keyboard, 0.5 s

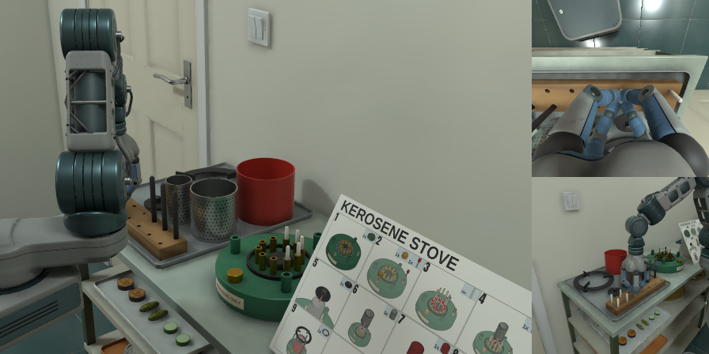R -339 679 1442, 0 100 0, 14 0 99, 3, tips 0 -10 156, 11 0 157, 0 12 157, -11 0 158. Camera 752, 1 40 92, 100 -2 0

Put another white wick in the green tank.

> r19 x3 thumb 0 -1 1
